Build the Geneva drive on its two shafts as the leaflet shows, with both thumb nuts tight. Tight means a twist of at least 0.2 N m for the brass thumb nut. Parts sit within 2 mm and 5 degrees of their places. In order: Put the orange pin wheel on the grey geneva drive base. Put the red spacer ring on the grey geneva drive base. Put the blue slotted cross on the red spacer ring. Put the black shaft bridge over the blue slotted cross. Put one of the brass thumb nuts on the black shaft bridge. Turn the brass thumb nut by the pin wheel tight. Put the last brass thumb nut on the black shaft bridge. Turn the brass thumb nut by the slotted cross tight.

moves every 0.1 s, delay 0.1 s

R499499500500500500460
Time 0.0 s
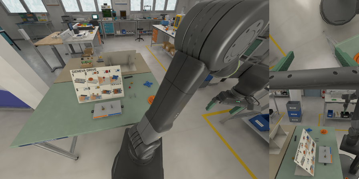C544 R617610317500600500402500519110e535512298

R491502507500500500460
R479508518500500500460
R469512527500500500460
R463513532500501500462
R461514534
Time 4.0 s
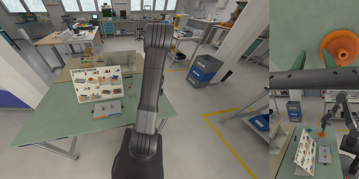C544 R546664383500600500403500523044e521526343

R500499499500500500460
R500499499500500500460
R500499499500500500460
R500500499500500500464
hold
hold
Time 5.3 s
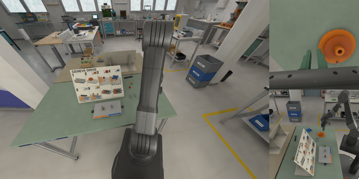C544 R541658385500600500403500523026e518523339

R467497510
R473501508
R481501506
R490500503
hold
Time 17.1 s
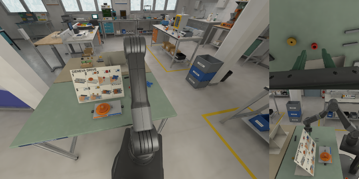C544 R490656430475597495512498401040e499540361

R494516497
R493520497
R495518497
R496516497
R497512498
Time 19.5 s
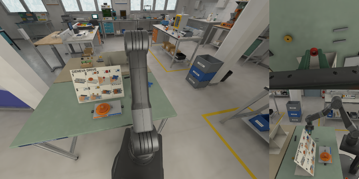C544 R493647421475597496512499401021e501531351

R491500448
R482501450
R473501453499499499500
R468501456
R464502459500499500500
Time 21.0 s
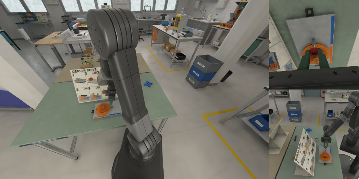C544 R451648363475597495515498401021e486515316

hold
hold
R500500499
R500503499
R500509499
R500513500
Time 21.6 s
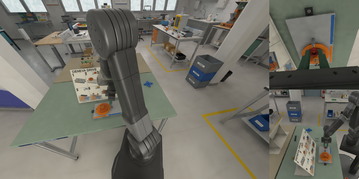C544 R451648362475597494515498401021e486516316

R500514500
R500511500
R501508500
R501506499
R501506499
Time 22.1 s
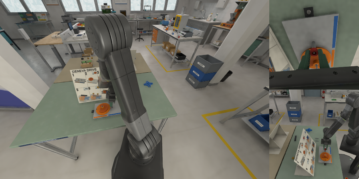C544 R450655362475597494515498401021e482518321

R501505500
hold
hold
hold
R500504499
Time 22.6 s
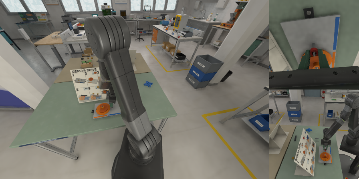C544 R450657362475597494515498401021e481519322

R500509499
R501512499
R501512499
R501511499
R501510499500500500512
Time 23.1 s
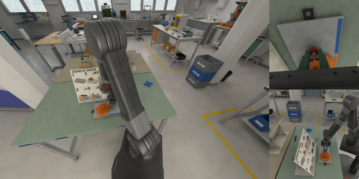C544 R450662362475597494515498401021e478521326

R501506499
hold
hold
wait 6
R501500500
hold
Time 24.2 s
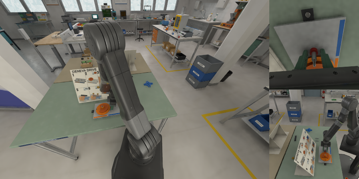C544 R450665362475597494515498401033e476523328

hold
R501499500
hold
R501497500
R502488499501500496500
R503477500502500492500
R504466500503500488500
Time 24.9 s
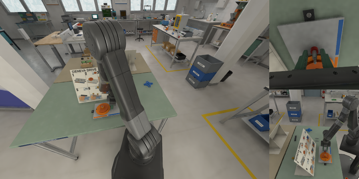C544 R451661362479598495515498401033e477522326

R507461503503501486511
R517466513503501488500
R529476524502502491500
R537489532501503495500
R539498536501504498500
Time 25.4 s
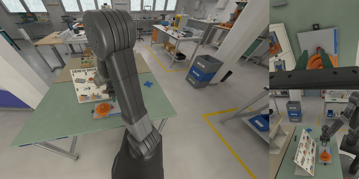C544 R460645370499600500513500401039e484516315

R540501537500504499500
R540501537500503500500
R541502537500503500500
R541502537501504500500
R540502537501504500500
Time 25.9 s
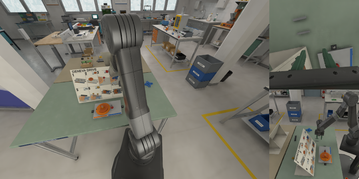C544 R481646390500600499506499400044e490518327

R540501536500504500500
R540502536500504499500
R540501536501504499500
R540501537501504500500
R540501536500504500500
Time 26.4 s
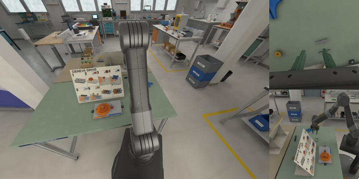C544 R503646410500600500498500400044e498524340

R540501536500504500500
R539501536501504500500
R539502536501504499500
R539504535501503499500
R537507533500503500500
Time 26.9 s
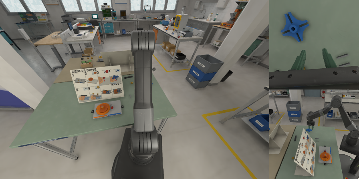C544 R525648430500600500491500400044e508534355

R534509530500504500500
R527509524501504500500
R518507516501504500500
R509504508
hold
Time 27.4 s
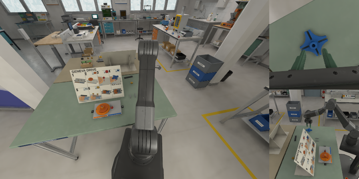C544 R539652443499600499484499401044e516545366

hold
hold
R500499499
hold
R499499499
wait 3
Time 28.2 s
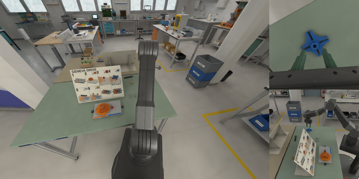C544 R539652443500600500484500401044e516546367

R500509498
R500520498
R500525498
R500524498
R500519499
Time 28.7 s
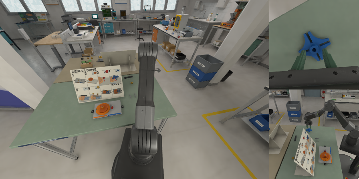C544 R539661442499600500484500401044e517549369

R500515499
R500508499
hold
hold
R500499499500500499460
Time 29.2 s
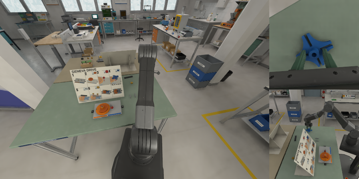C544 R539666442500600500484500401044e517552372

R500499499500500499460
R499499499500500500460
R500499499500500500460
R500499499500500500475
hold
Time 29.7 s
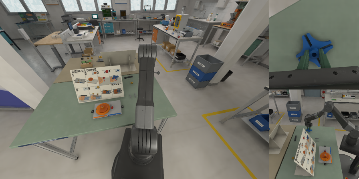C544 R539666442500600500484500401025e517552372

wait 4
R500487499
R500473499
R499460498501497500500
R496455495500493500500
R487460484500491500500
R477470472500491500500
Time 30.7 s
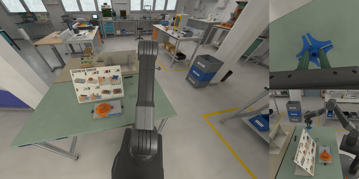C544 R538651442500600500489500401025e516544365

R470483463500491500500
R467494459500491500500
R466500458499492500500
R466500458499492501500
R465500458500491501500
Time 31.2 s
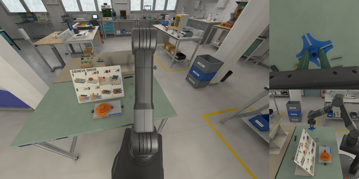C544 R522643423501600500506500400025e508530350

R465500457500491500500
R465500458499492500500
R464500459499492500500
R463500460500491501500
R462500461500491501500
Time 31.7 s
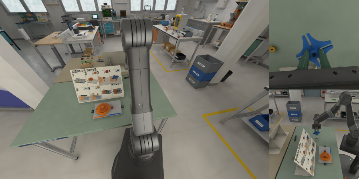C544 R503644401501600500522500402025e500521335

R461501462500492500500
R459501464499492500500
R458501466499491501500
R457502467500491501500
R456502468500491501500
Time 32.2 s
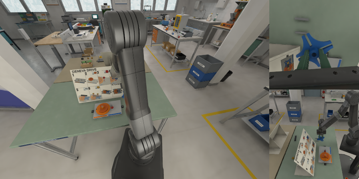C544 R481645382501600500537500407025e492516322

R456502470500491501500
R457502472499492500500
R459502474499492500500
R467501480500491501500
R476501486500492501500
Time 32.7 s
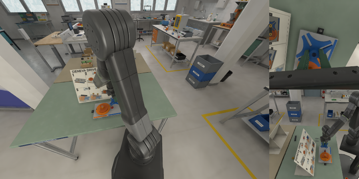C544 R458646366501600500552500415025e483516314

R488500493
R496500498
hold
R501499500500499500500
hold
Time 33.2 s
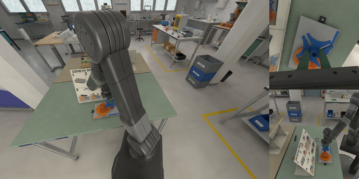C544 R451647362500600500558500418025e481516313

hold
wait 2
R502500500
hold
R502500500
hold
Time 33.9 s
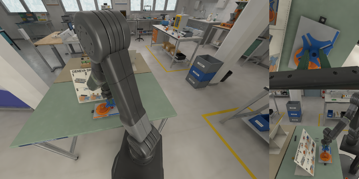C544 R451647363500600500559500419025e481516313

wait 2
R501505500
R500511500
R500514499
R501513499
R501510499
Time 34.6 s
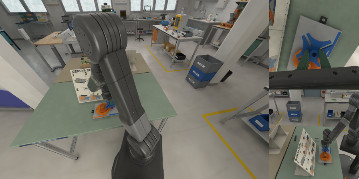C544 R451651363500600500559500419025e478518315

R501507500
R501506500
R501505500
R501503499
hold
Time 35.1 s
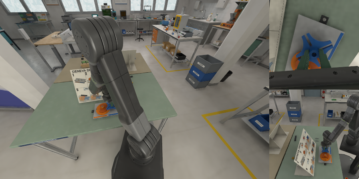C544 R451655363500600500559500419025e475519318

hold
R501499500
R501500500
R501503500
R501507500
R501508500
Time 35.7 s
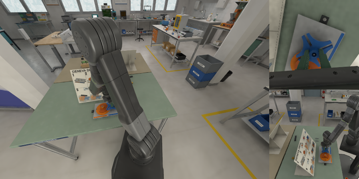C544 R451657363500600500559500419025e474520319

R501506500
R501505499
R501506499500500500512
R501504500
hold
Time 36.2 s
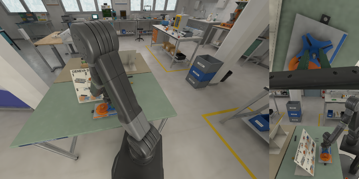C544 R451661362501600500559500419025e472522321

hold
hold
hold
R501487499
R502474500500500501505
R508465504500501501500
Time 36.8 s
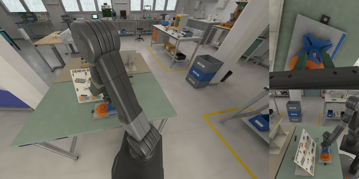C544 R451657362500600500559500419037e473521320

R515464510500503500500
R527477520500504500500
R539493528500503500500
R545501533500503499500
R546502533500503499500
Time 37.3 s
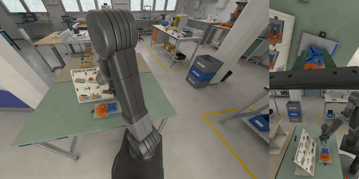C544 R464645372499600500554500416042e486516316

R546503532500503499500
R546503533500503500500
R544503535501503500500
R541503538501504500500
R535503542500503500500
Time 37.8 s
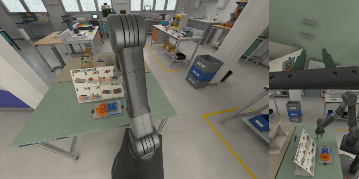C544 R488647391499600500549500413042e493518328

R529502546500503501500
R520501550499503502500
R512501552499503502500
R503501553499503502500
R496499553500502503500
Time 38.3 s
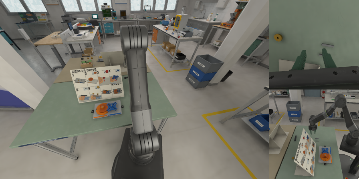C544 R500648417496600498544500410042e498528346

R489498553500502504500
R485499552499503504500
R484499551499503504500
R483499551499503504500
R484500552499503504500
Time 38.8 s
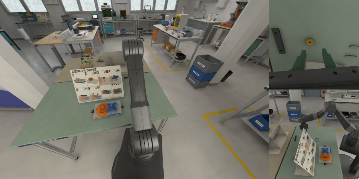C544 R493648446489599496540500408042e497544364

R484504551499502504500
R485509548499503503500
R486514544500503502500
R490514534500503501500
R494511522500503500500
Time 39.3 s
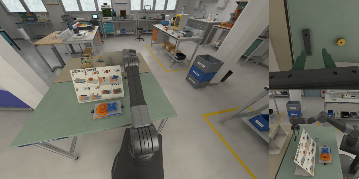C544 R485653472484598493535499406042e494573383

R497505510501502500500
hold
hold
hold
hold
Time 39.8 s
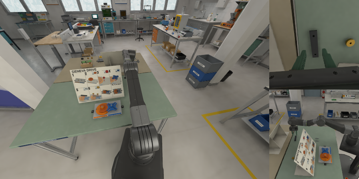C544 R484655476484599494533500406042e493585387

hold
hold
R501499498
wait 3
R499508497
R497518496
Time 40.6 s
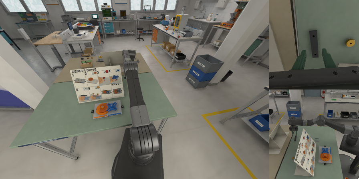C544 R484655476484599494533500406042e493585387

R496523496
R497522497
R497519497
R498514498
R499506498
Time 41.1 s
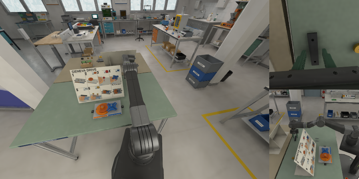C544 R482667475484599494533500406042e492587387

hold
hold
R501499499500500500460
R501499499500500500460
R501499499500500500460
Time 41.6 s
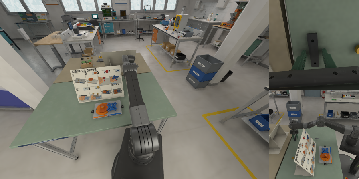C544 R482668475484599494533500406040e491588388

R501499499500500500471
hold
hold
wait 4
R502487499
R505473500
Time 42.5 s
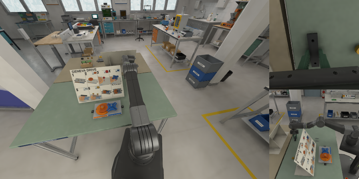C544 R482668475484599494533499406023e491588388

R508459500
R510455496
R513460482500501500500
R517469467
R518480456500501500500
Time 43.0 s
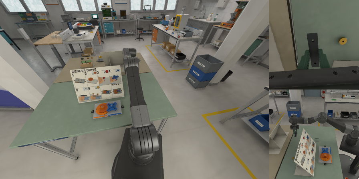C545 R487648470484599494532500405023e494576383

R517492450499501500500
R515498447499502500500
R513499446
R513499446499501500500
R512500446499501500500
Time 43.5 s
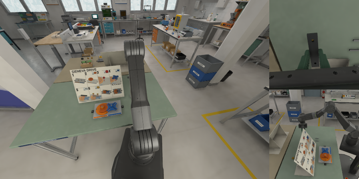C544 R495645444483598495530500404023e499546366

R511500446
R509500445499502500500
R503500445
R497500446500501499500
R489500448500501499500
